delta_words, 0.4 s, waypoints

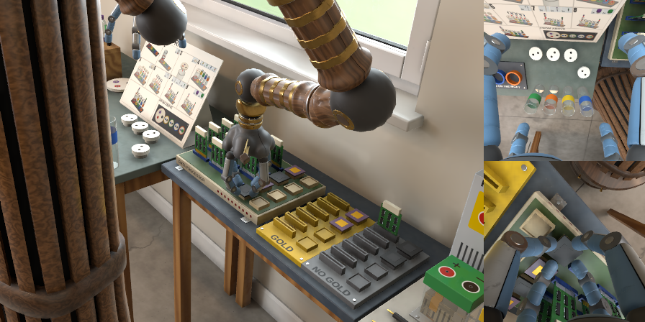R 49 762 1183, 0 100 0, -62 0 78, 39, tips 0 -29 179, 29 0 179, 0 29 179, -29 0 179. L -260 494 1533, 0 100 3, 100 0 -7, 195, tips 0 110 179, 110 0 179, 0 -110 179, -110 0 179. Base. Camera 791, 2 50 86, 100 -5 0

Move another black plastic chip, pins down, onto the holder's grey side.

R right 0 close 12t500506498i492500497m500489497r510500497 B500500500
